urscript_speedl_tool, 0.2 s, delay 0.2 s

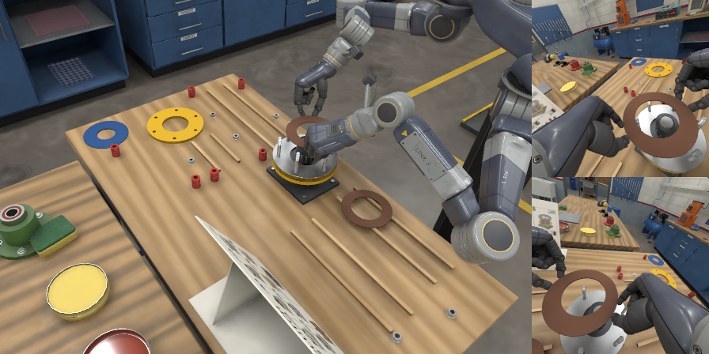R 142 690 962, 0 93 -37, -100 -3 -9, 7, tips 13 31 125, 15 62 126, 6 44 74, -10 40 66, -20 34 61. L 153 689 812, -5 93 37, 100 3 4, 6, tips 14 -32 124, 15 -62 125, 6 -44 74, -10 -40 66, -19 -34 60. Base. Camera 896, 3 70 72, 100 -4 0

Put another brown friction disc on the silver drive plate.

speedl(in_tool([-0.045, 0.002, 0.032, 0.02, 0.01, -0.05]), a=5) # right
rq_move(240) # right
set_thumb([0.000, 0.000, 0.000]) # right
set_index([0.000, 0.000, 0.000]) # right
set_middle([0.000, 0.000, 0.000]) # right
set_ring([0.000, 0.000, 0.000]) # right
set_little([0.000, 0.000, 0.000]) # right
speedl(in_tool([0.009, 0.000, 0.054, 0.03, 0.00, -0.02]), a=5) # left
rq_move(240) # left
set_thumb([0.000, 0.000, 0.000]) # left
set_index([0.000, 0.000, 0.000]) # left
set_middle([0.000, 0.000, 0.000]) # left
set_ring([0.000, 0.000, 0.000]) # left
set_little([0.000, 0.000, 0.000]) # left
set_base([0.000, 0.000, 0.00])
